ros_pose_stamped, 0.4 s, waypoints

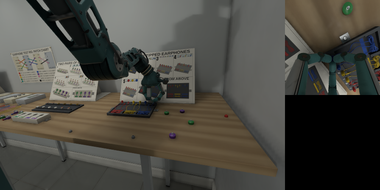R 371 415 20, 0 0 -100, -100 4 0, 6, tips 0 -12 136, 10 6 136, -10 6 137. Base. Camera 195 -172 255, 20 93 -30, 97 -24 -10
pose: {position: {x: 0.3709, y: 0.4155, z: 0.0195}, orientation: {x: -0.694, y: 0.720, z: 0.003, w: 0.000}}
gripper: {position: 0.0065}
thumb: {thumb_x: 0.0000, thumb_y: -0.0116, thumb_z: 0.1360}
index: {index_x: 0.0101, index_y: 0.0058, index_z: 0.1361}
middle: {middle_x: -0.0099, middle_y: 0.0057, middle_z: 0.1366}
base: {forward: 0.0000, left: 0.0000, turn_left: 0.000}

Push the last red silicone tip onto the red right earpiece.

pose: {position: {x: 0.3714, y: 0.4154, z: 0.0263}, orientation: {x: -0.692, y: 0.721, z: 0.001, w: 0.003}}
gripper: {position: 0.0143}
thumb: {thumb_x: 0.0000, thumb_y: -0.0155, thumb_z: 0.1360}
index: {index_x: 0.0133, index_y: 0.0080, index_z: 0.1358}
middle: {middle_x: -0.0132, middle_y: 0.0079, middle_z: 0.1364}
base: {forward: 0.0001, left: 0.0000, turn_left: -0.001}
